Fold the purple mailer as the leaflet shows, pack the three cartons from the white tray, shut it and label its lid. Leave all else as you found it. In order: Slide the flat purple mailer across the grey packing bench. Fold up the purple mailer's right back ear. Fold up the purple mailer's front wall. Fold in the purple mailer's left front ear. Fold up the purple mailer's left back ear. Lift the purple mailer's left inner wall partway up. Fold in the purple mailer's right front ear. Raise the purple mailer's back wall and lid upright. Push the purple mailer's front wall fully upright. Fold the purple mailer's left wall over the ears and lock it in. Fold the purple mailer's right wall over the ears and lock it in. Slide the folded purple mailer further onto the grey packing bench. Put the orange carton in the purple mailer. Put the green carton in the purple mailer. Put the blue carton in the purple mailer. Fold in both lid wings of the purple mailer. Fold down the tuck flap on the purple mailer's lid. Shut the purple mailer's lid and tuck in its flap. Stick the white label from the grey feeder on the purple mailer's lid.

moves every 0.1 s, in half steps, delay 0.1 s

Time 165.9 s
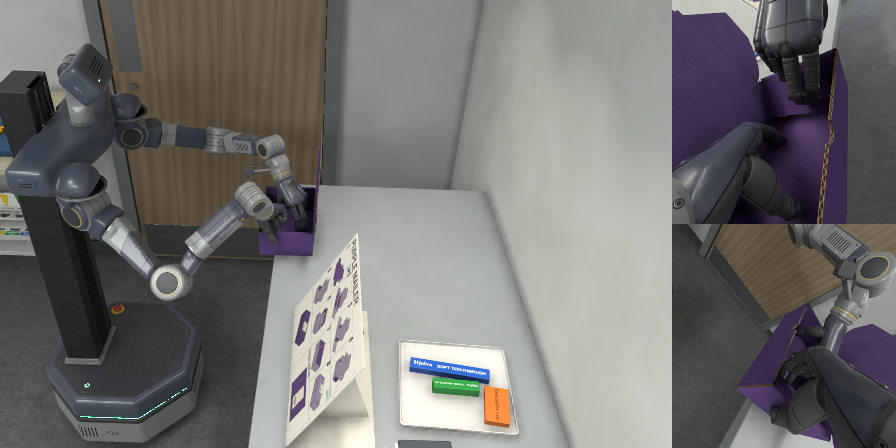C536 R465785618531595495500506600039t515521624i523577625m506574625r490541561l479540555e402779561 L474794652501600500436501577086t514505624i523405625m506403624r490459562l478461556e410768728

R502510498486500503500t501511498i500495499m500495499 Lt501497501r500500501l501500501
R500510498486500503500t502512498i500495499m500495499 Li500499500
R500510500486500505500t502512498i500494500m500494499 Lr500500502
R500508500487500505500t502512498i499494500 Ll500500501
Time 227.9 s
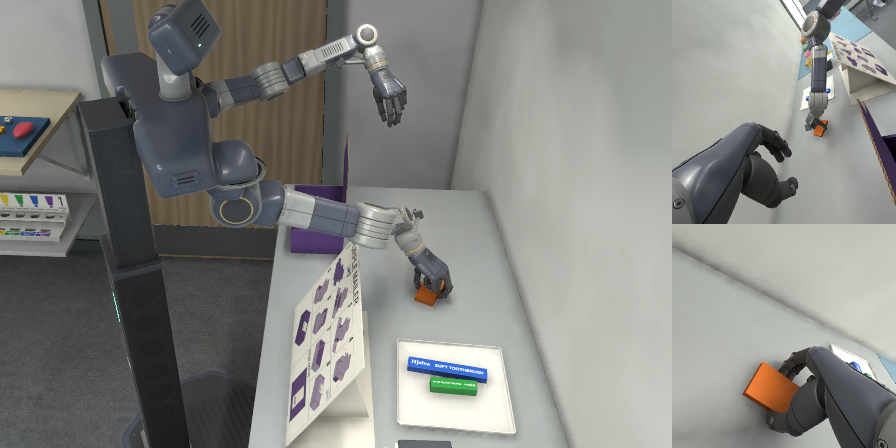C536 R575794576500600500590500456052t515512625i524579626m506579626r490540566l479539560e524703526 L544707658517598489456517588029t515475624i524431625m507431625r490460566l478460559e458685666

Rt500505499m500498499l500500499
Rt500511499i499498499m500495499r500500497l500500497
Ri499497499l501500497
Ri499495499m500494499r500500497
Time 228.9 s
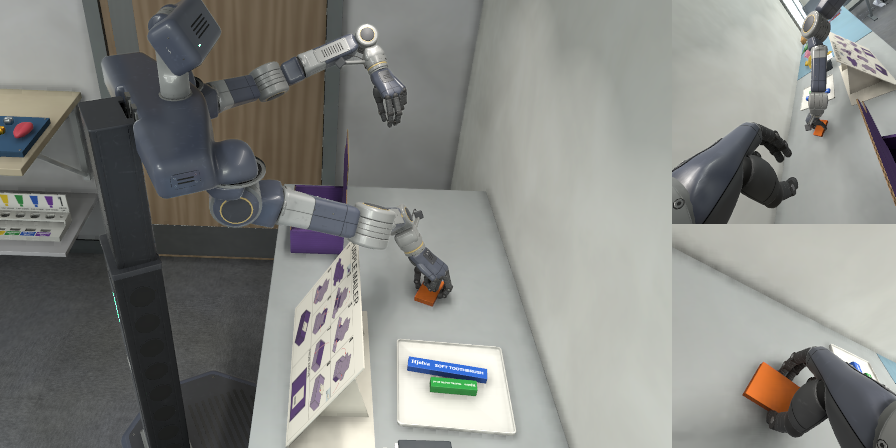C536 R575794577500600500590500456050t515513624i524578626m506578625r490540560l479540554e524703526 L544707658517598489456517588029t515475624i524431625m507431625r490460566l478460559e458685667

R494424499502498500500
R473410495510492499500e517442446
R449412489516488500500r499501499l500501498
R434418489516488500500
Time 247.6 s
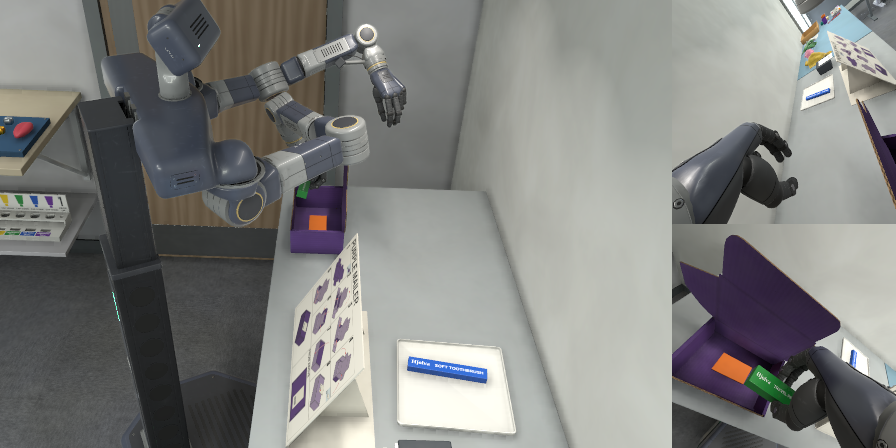C536 R487744630480598500598520491024t515526624i524565625m506565625r490542556l478542551e509674566 L544707658517598489456518588029t515475624i524431625m507431625r490460566l478460559e458685666

R535570563502492480500e453536547
R531564547502492480500
R523554530502494480500
R513530513501496486500
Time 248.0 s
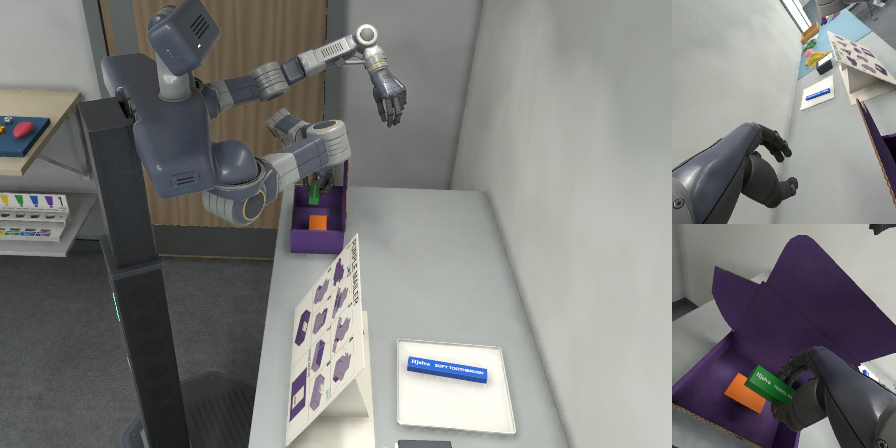C536 R494760644494600499600506498024t514526624i524565625m506565625r490543556l478542551e499682577 L544707658517598489456518588029t515475624i524431625m507431625r490460566l478460559e458685666

hold
hold
R502498496
hold
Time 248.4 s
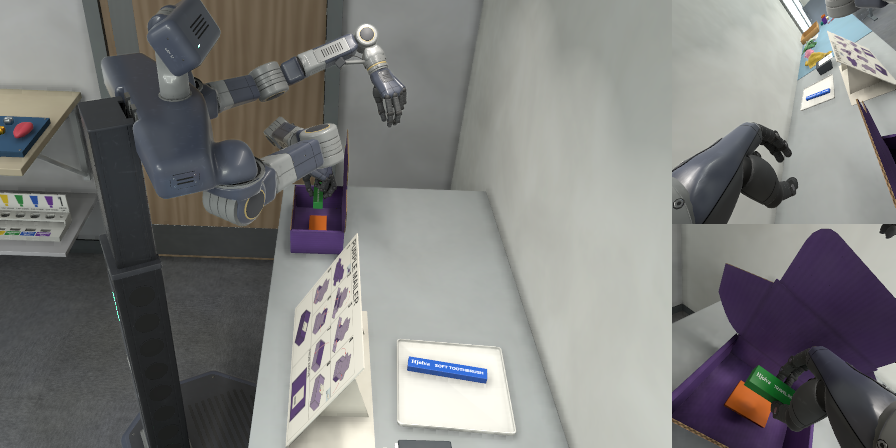C536 R496764646500600499600500500024t514526624i524565625m506565625r490543556l478542551e496685579 L544707658517598489456518588029t515475624i524431625m507431625r490460566l478460559e458685666

hold
R500500496
R499500494
hold
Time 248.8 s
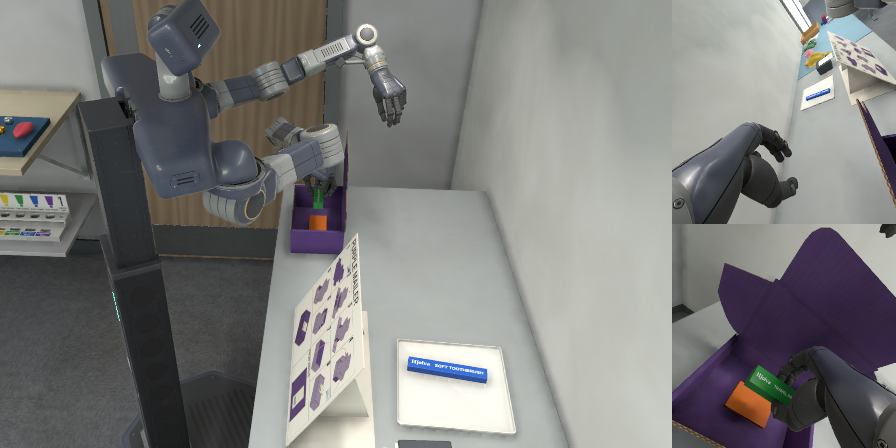C536 R496764646500600499600500500024t514526624i524565625m506565625r490543556l478542551e496685578 L544707658517598489456518588029t515475624i524431625m507431625r490460566l478460559e458685666

hold
hold
R500532498
R500568500e483542506
R498578500e477544506
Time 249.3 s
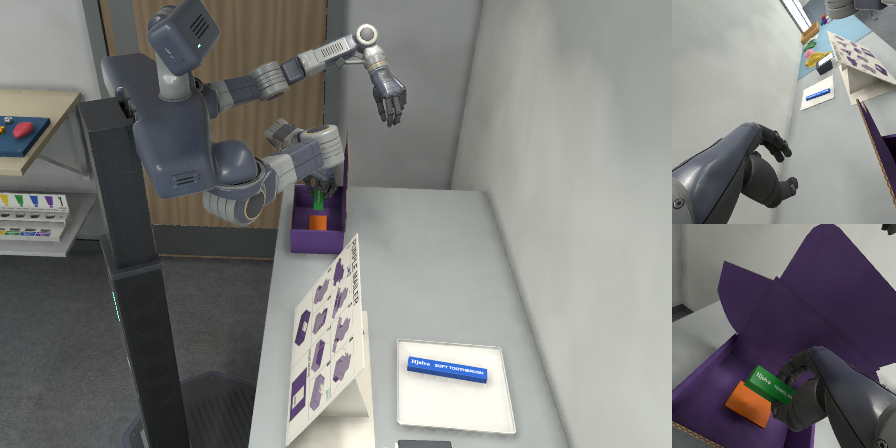C536 R496769646500600499600500500024t514526624i524565625m506565625r490543556l478542551e495690579 L544707658517598489456518588029t515475624i524431625m507431625r490460566l478460559e458685666

R498570498e477540506
R498558496
R500544496
R500532498502498500500
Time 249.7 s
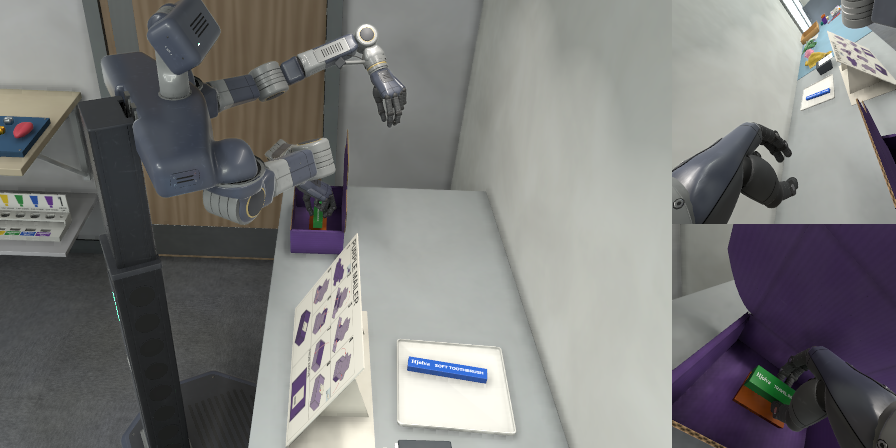C536 R496783646500600499600500500024t514526624i524565625m506565625r490543556l478542551e491696580 L544707658517598489456518588029t515475624i524431625m507431625r490460566l478460559e458685667

R500526498t500506499i499497500
R500512496t500502500i500499500m500499500
R498502496t500499500i500501500m500501500
Rt500498500i500502500m500502500
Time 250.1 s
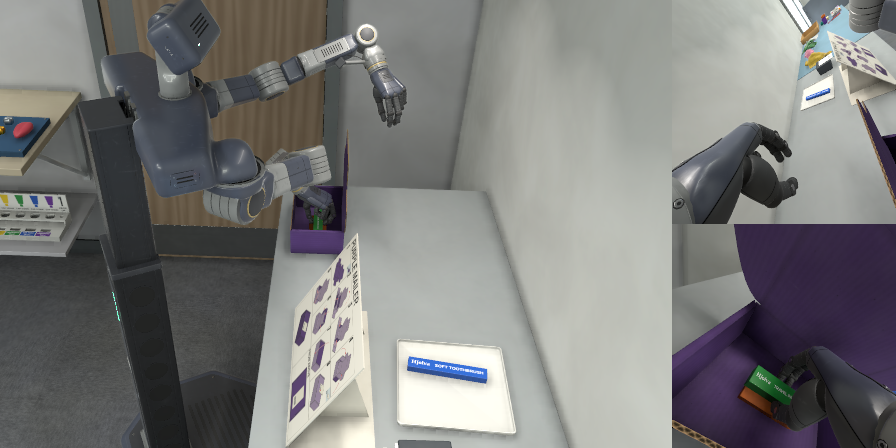C536 R497789646500600500600500501025t514526624i524565626m506565625r490543556l478542551e489700580 L544707658517598489456518588029t515475624i524431625m507431625r490460566l478460559e458685666

Rt500497500i500504500m500504500
Rt500496500i500504500m500505500
Rt500498500i500505500m500505500r500499502l500499501
Rl500499503
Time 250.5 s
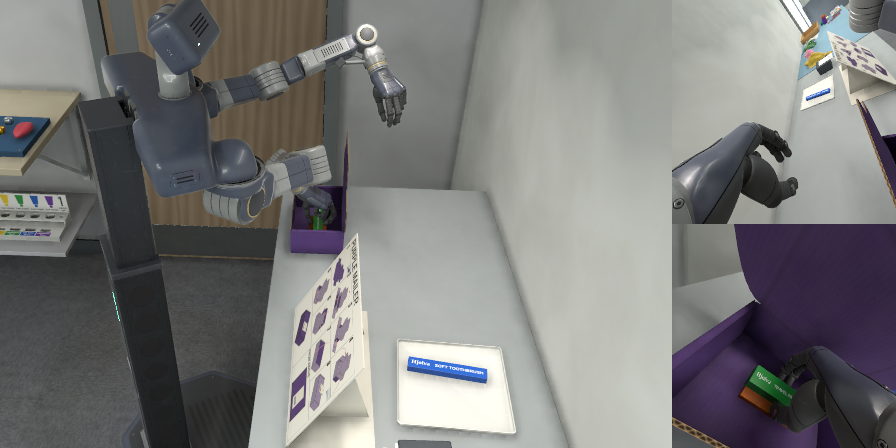C536 R496789646500600500600500501032t514522624i524569626m506569626r490543556l478542551e489700580 L544707658517598489456518588029t515475624i524431625m507431625r490460566l478460559e458685666

Rt501499500m500502500r500498506l501498504
Rr500499504l500500504
Rl500499503
Rr500500502
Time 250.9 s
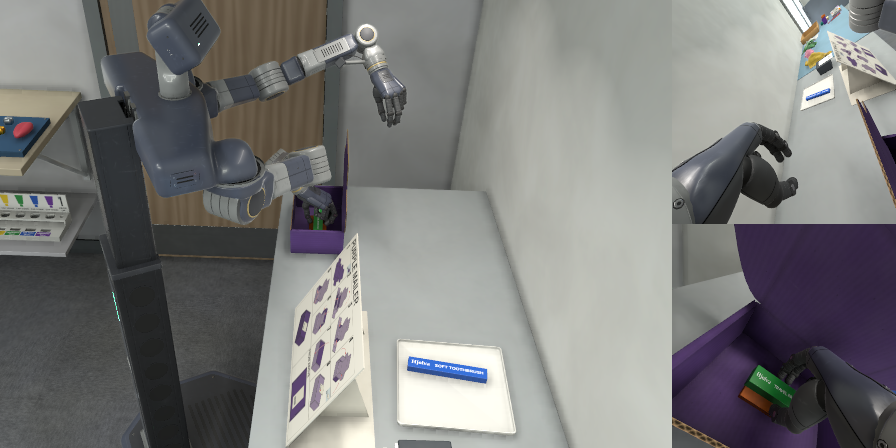C536 R496789646500600500600500501037t515521624i524573626m506573626r490541561l478540555e489700580 L544707658517598489456518588029t515475624i524431625m507431625r490460566l478460559e458685666

Rl500500502
Rr500500502l501500502
Rr500500502
R500492498r500500502l501500502
R500458498r500500502
R500422498t500496501i500504500m500504500l500500501e526450497
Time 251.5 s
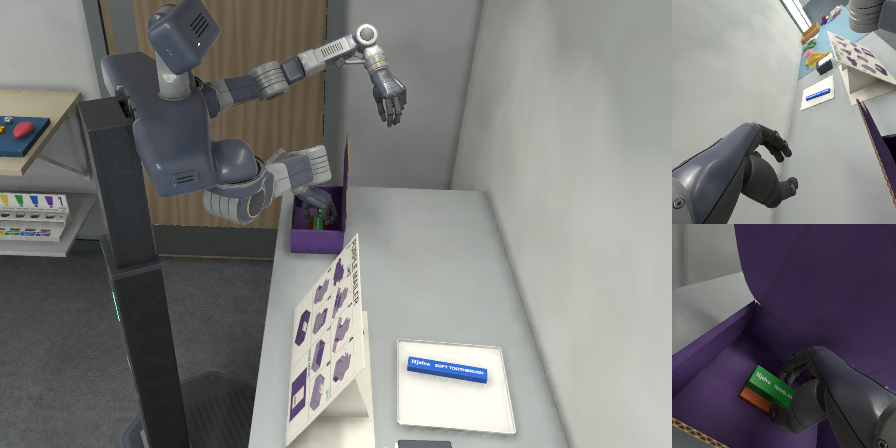C536 R496788646500600500600500501037t515521624i524573626m506573626r490541564l479539558e490700580 L544707658517598489456518588029t515475624i524431625m507431625r490460566l478460559e458685666

R500406496500504502500e528442495
R495410490503508508500t500497500e529448491
R484428480506514516500
R474444464508522521500
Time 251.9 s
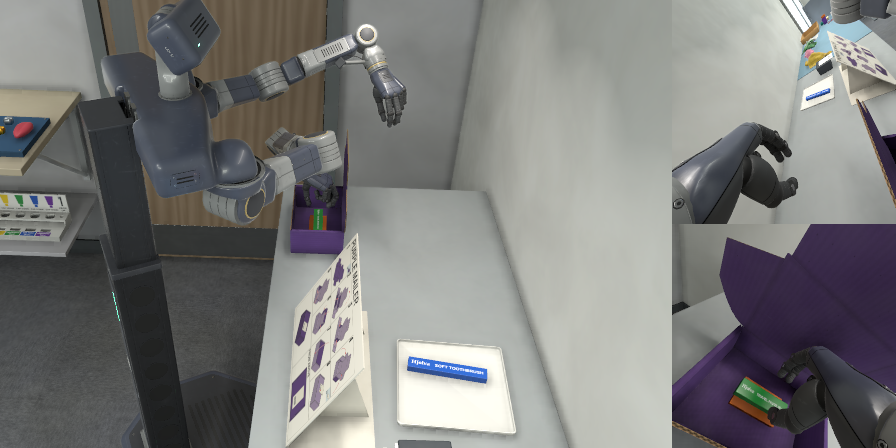C536 R496770646498600501600502498044t515517625i524576626m506577626r490541566l479539559e496688578 L544707658517598489456518588029t515475624i524431625m507431625r490460566l478460559e458685666

R470446443510526523500
R472442426510528521500
R485438415506528517500e556470440 Le506498495
R501438409504528516500e555466430
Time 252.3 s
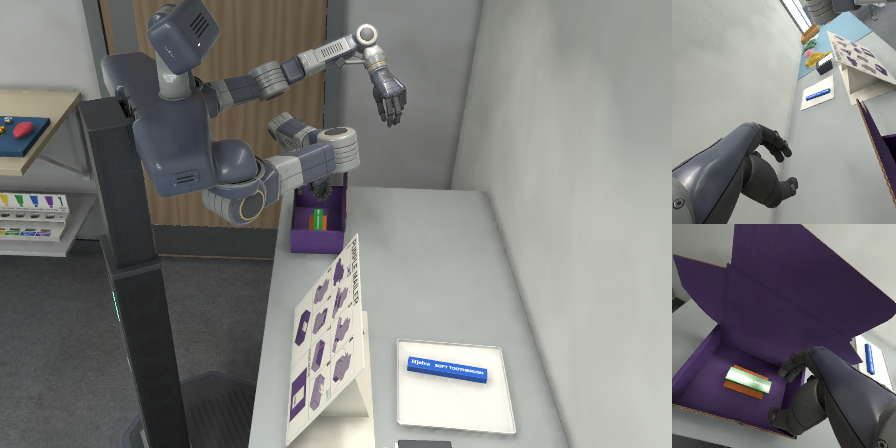C536 R490757635483598511596519480045t515517624i524576626m506577626r490541566l479539559e507682569 L544707658517598489456518588029t515475624i524431625m507431625r490460566l478460559e458685666

R517440408503528514500e554468420
R531444408501526512500
R541450411501524508500
R549456412501522506500e537476406
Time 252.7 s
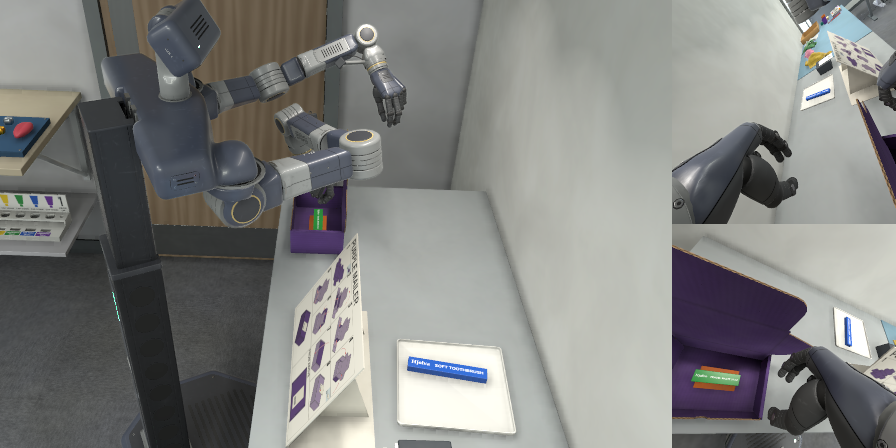C536 R493744616476595518588529462045t515517624i524576626m506577626r490541566l479539559e519675552 L544707658517598489456518588029t515475624i524431625m507431625r490460566l478460559e458685666

R558460416499522506500
R562464417499520506500
R566470417498520504500e514486402
R568476419496520504500e506484405
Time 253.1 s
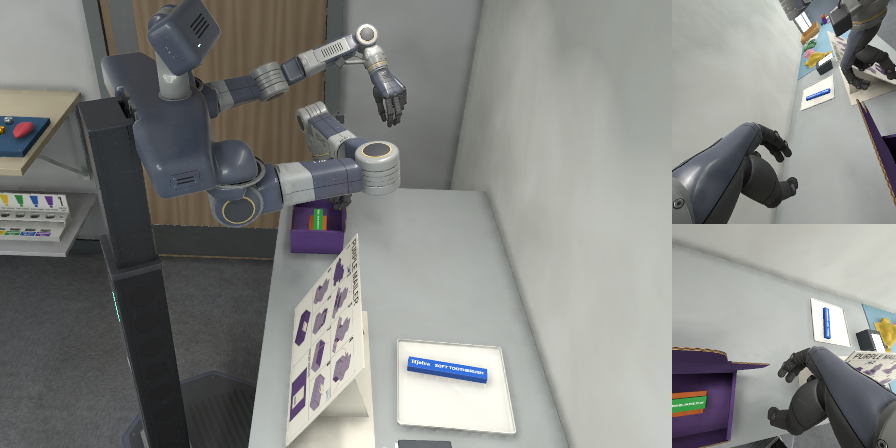C536 R505735598476594523579533448045t515517624i524576626m506577626r490541566l479539559e526671530 L544707658517598489456518588029t515475624i524431625m507431625r490460566l478460559e458685666

R570482420496520502500e499490414
R572488422496520502500e495496414
R572492422496520500500e490494423
R572496420496520500500e486498427
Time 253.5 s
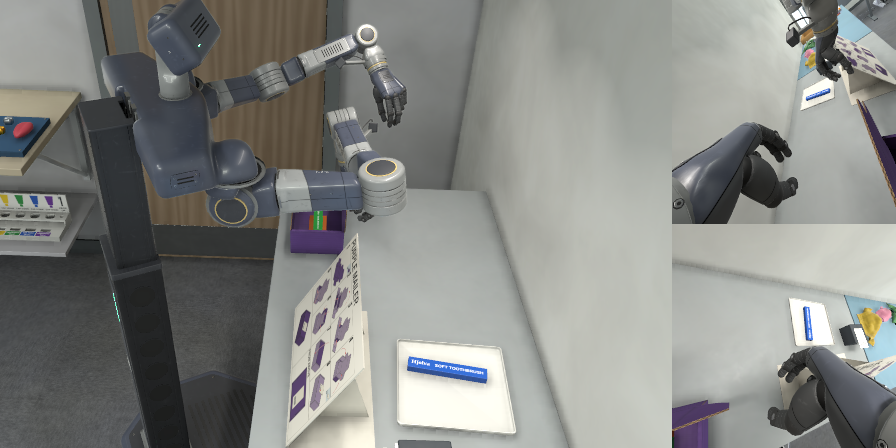C536 R522730580477594524569534436045t515517624i524576626m506577626r490541566l479539559e526668509 L544707658517598489456517588029t515475624i524431625m507431625r490460566l478460559e458685666

R572502420496520500500e483498435
R572508422494520499500
R570514422494520499500
R568520423494520499500
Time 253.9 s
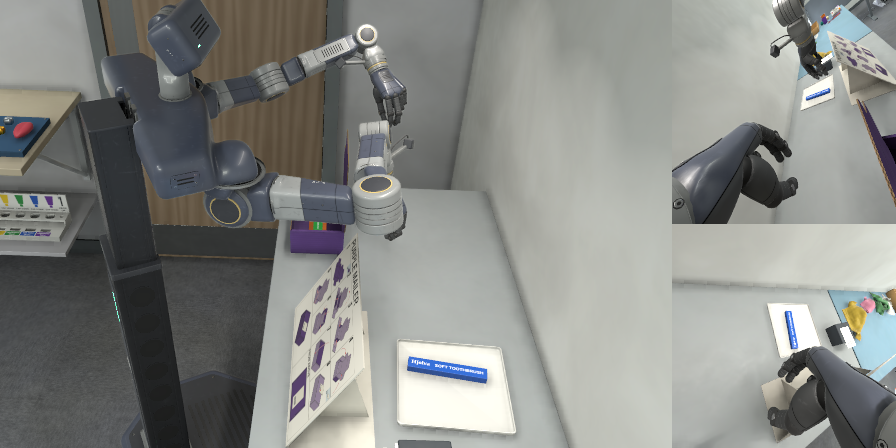C536 R538731562480595525558532425045t515517624i524576626m506577626r490541566l479539559e522668494 L544707658517598489456517588029t515475624i524431625m507431625r490460566l478460559e458685666

R566526423494522499500e489508469
R564530423494522499500e492510477
R560536423492522497500e494516483
R556544424492522497500e494518484
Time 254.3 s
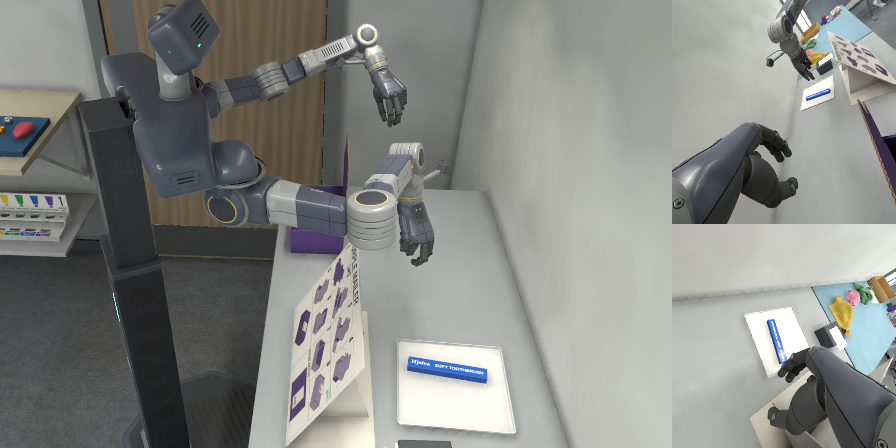C536 R554737545484596523545528415045t515517624i524576626m506577626r490541566l479539559e519670485 L544707658517598489456517588029t515475624i524431625m507431625r490460566l478460559e458685666

R552548424492524497500e499520494
R549552425490526497500
R543560427490526497500
R539566428490526497500
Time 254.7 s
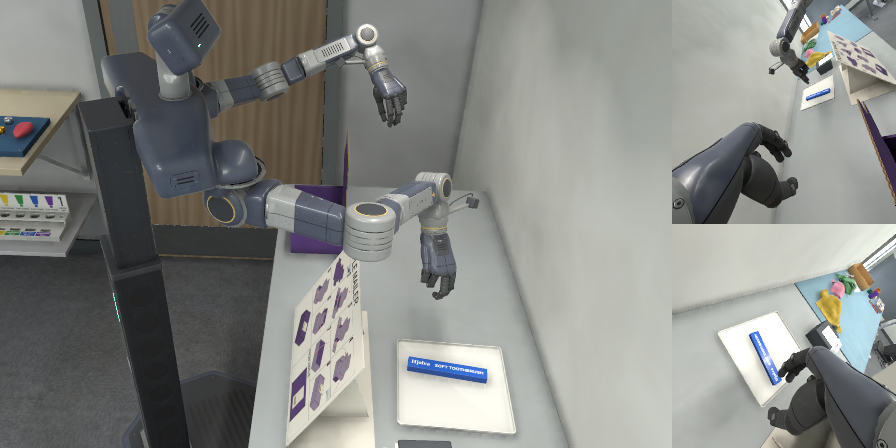C536 R568750526490598518526520406045t515517624i524576626m506577626r490541566l479539559e519677482 L544707658517598489456517588029t515475624i524431625m507431625r490460566l478460559e458685666

R533570432487528495500e508536515
R526572437485532493500
R517570446483534494500
R510564457483532496500
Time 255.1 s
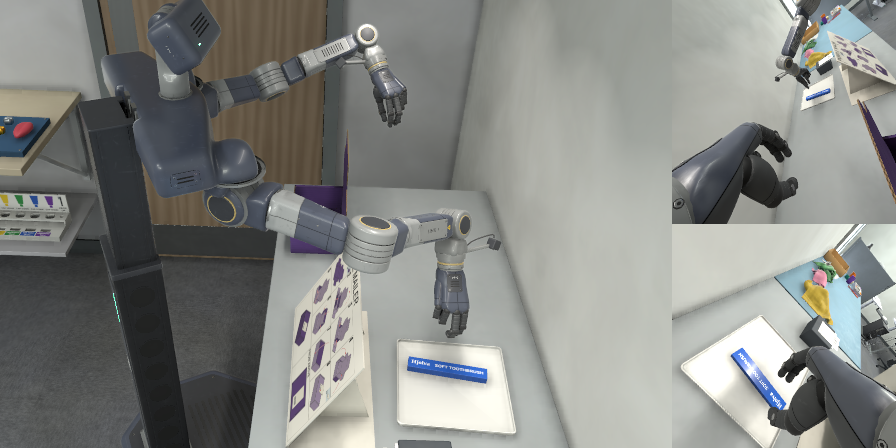C536 R575764512495599512507512401045t515517624i524576626m506577626r490541566l479539559e520684484 L544707657517598489456517588029t515475624i524431625m507431625r490460566l478460559e458685666

R503552474485530495500
R499542488487526495500
R498522496492516497500
hold
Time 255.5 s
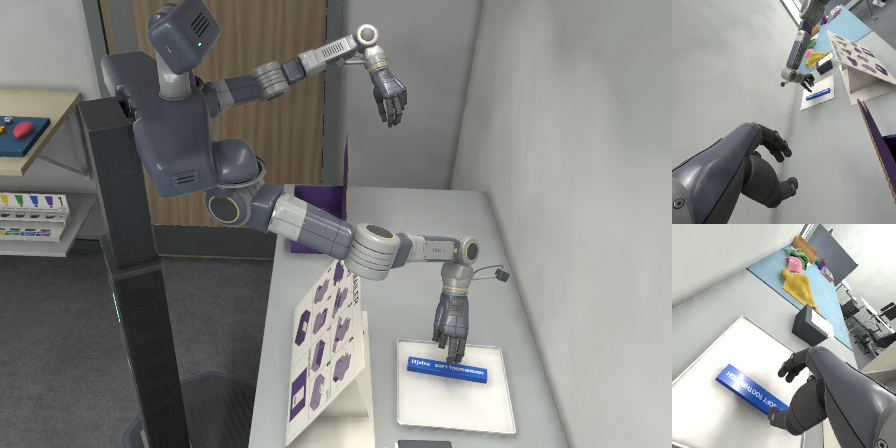C536 R577777505500600501484501401045t515517624i524576626m506577626r490541566l479539559e522693492 L544707658517598489456517588029t515475624i524431625m507431625r490460566l478460559e458685666

hold
hold
hold
hold
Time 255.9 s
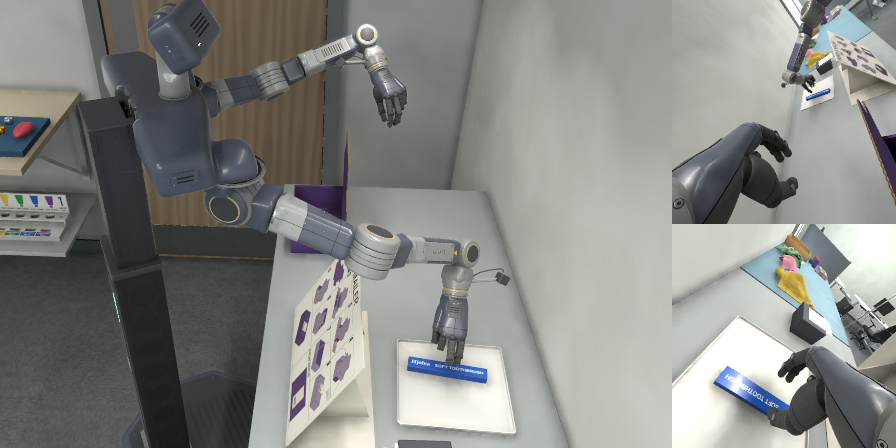C536 R577777505500600500482500402045t515517624i524576626m506577626r490541566l479539559e522694493 L544707658517598489456517588029t515475624i524431625m507431625r490460566l478460559e458685666

hold
R496498502
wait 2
R496498500
hold
R496512500m500499500
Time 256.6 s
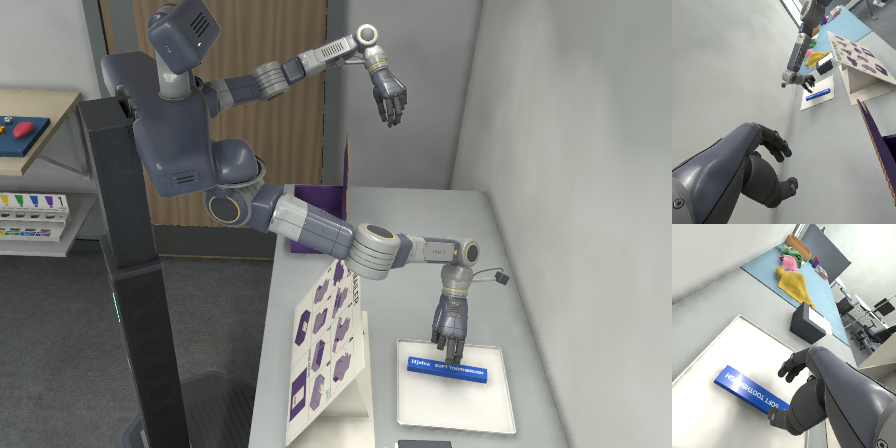C536 R577777505500600500482500402045t515517624i524576626m506577626r490541566l479539559e522694493 L544707658517598489456517588029t515475624i524431625m507431625r490460566l478460559e458685666

R496540498
R494556499e503530526
R496552498
R498538500
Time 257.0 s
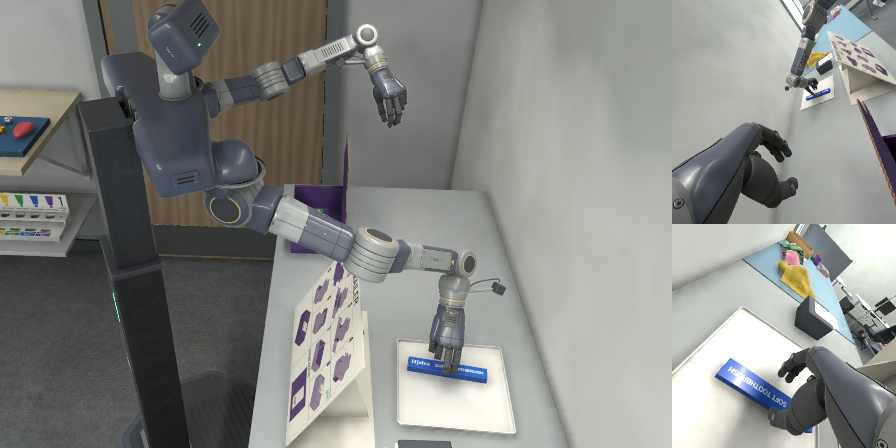C536 R576787505500600500482500402044t515517624i524576626m506576626r490541566l479539559e522698495 L544707658517598489456517588029t515475624i524431625m507431625r490460566l478460559e458685666

R496530500
R496518498
R496508500
hold
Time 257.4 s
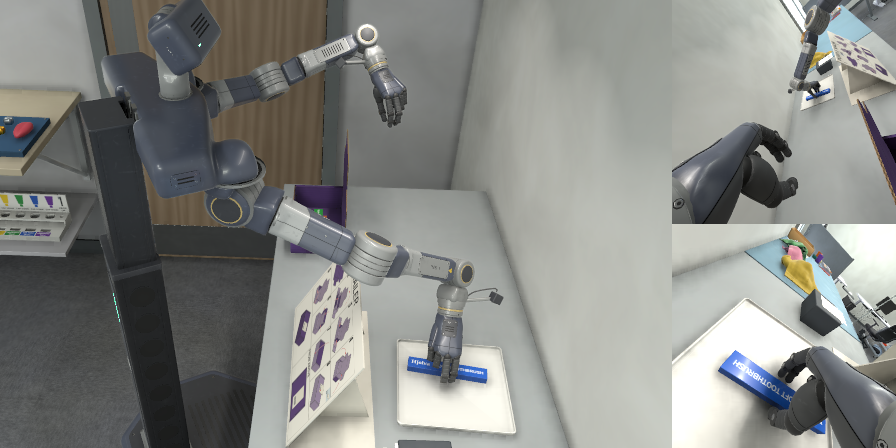C536 R576793505500600500482500402044t515517624i524576626m506576626r490541566l479539559e521703498 L544707658517598489456517588029t515475624i524431625m507431625r490460566l478460559e458685666

hold
Rt500505500i500494500m500494500
hold
Ri500494500m500494500
Rt500504500i500494500m500494500
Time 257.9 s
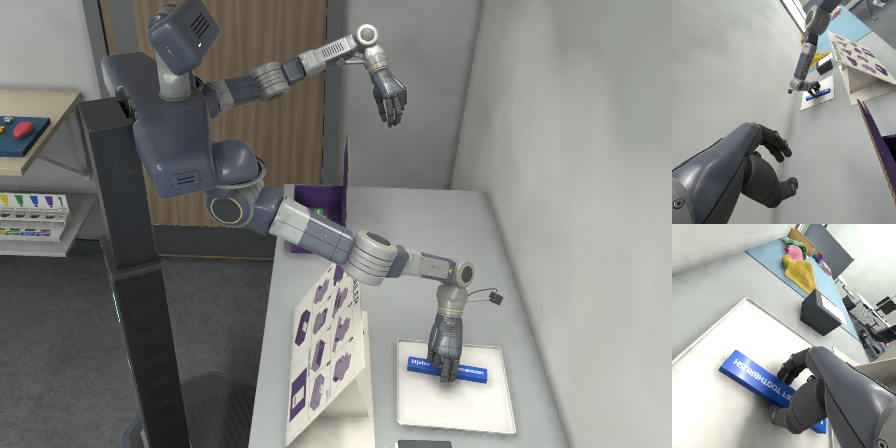C536 R576793505500600500482500402037t515520624i524572626m506572626r490541566l479539559e522703499 L544707658517598489456517588029t515475624i524431625m507431625r490460566l478460559e458685666

Rt500504500i500494500m500494500
Rt500504500i500494500m500494500
Rt500501499i500498499m500498499
Rt500506499i499497499m500498499r500500499l500500499
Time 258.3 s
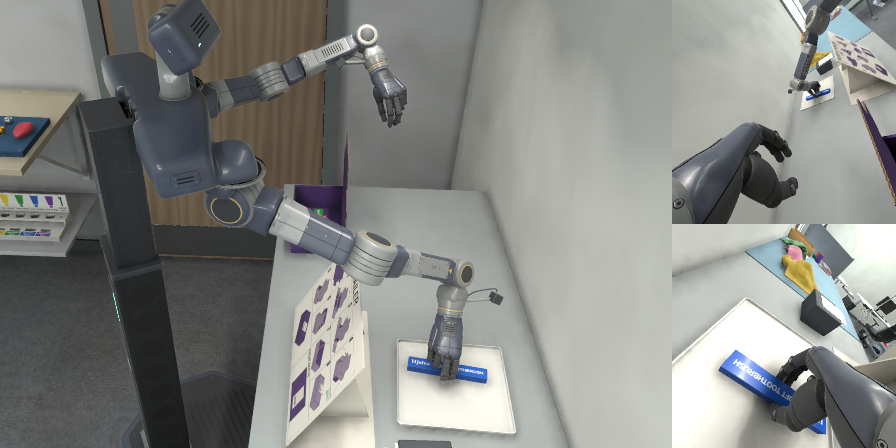C536 R576793505500600500482500402029t515522625i524566626m506566626r490541566l479539559e522703499 L544707658517598489456517588029t515475624i524431625m507431625r490460566l478460559e458685666

Rt501511498i499497499m500497498r500500497l500500497
Rl501500497
Ri500495499m500495498r500500497
Rr500500497l501501498
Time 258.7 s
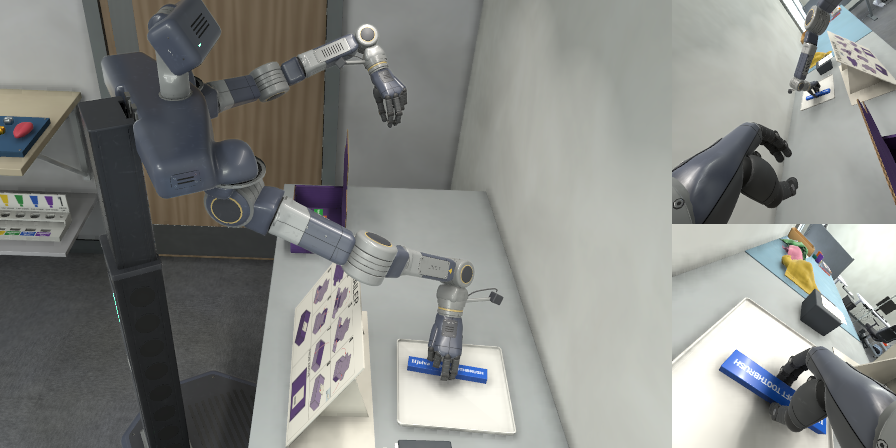C536 R576793505500600500482500402028t515524624i524566626m506566625r490541563l479539556e522703499 L544707658517598489456517588029t515475624i524431625m507431625r490460566l478460559e458685666

Rl500500498
Rr500500497l500500498
Rl500500498
R498476500r500501497l500501498
R498438500
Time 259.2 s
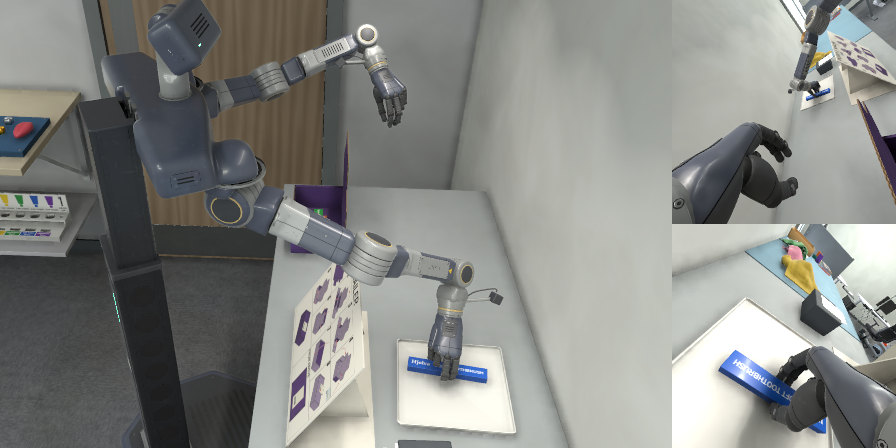C536 R576793505500600500482500402028t515523624i524566626m506566625r491540559l479540554e522703499 L544707658517598489456517588029t515475624i524431625m507431625r490460566l478460559e458685666

R501424508506492501500
R506436521515482507500r499501498l500501498e504458481
R512442539519476512500e508462499
R518434558519474512500e512466515
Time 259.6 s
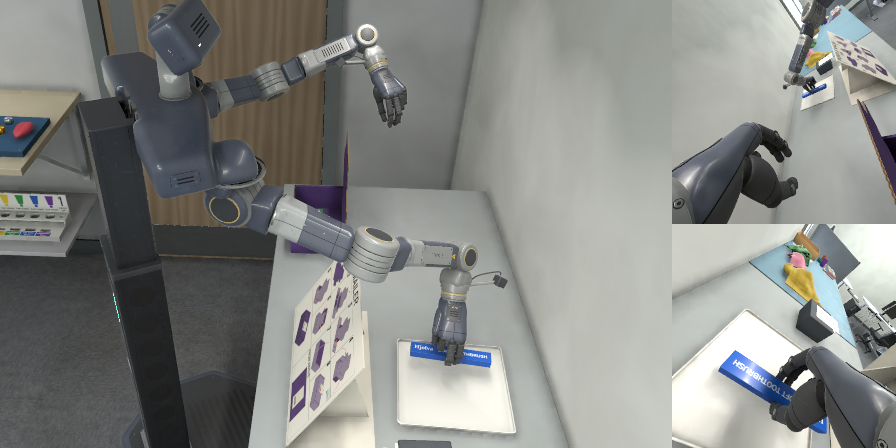C536 R577780507498600505488505401028t515523624i524566626m506566625r490542557l479541552e522695493 L544707657517598489456517588029t515475624i524431625m507431625r490460566l478460559e458685666

R519428570517474510500e513468525
R516424573515476507500e513464529
R507422572515478507500
R501420572515478507500
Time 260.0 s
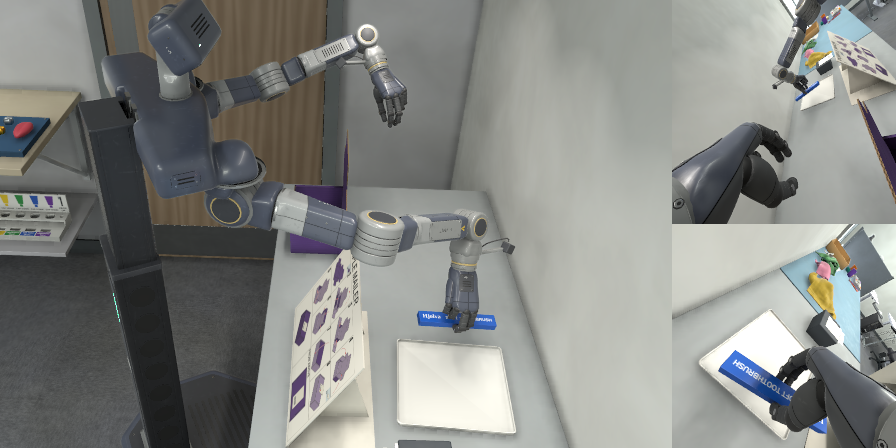C536 R581764522488598517507518402028t515523624i524566626m506566625r490542556l478542551e524686496 L544707658517598489456517588029t515475624i524431625m507431625r490460566l478460559e458685666

R495418567513478505500
R486418564513478505500
R474418561513476505500e501458510
R462418556511476505500e498458504
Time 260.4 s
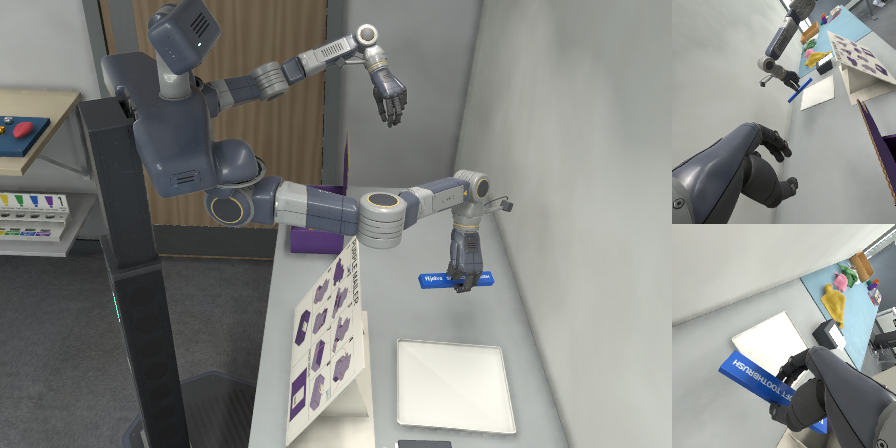C536 R580746537480595524522528407028t515523624i524566626m506566625r490542556l478542551e525679499 L544707658517598489456517588029t515475624i524431625m507431625r490460566l478460559e458685666

R449420548511476505500e495462494
R436424539510476503500e490464481
R424432528510476503500e487468473
R414442523508474501500e483466468
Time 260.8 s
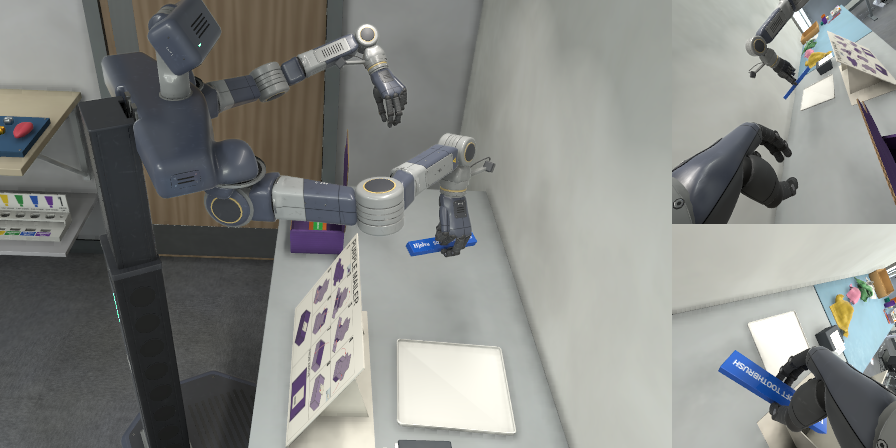C536 R570729549473592527539536415028t515523624i524566626m506566625r490542556l478542551e524669496 L544707658517598489456517588029t515475624i524431625m507431625r490460566l478460559e458685666

R405452518506476501500e484486465
R401462512506476501500e491514469
R397474511506476499500
R395484511506478499500e494518481
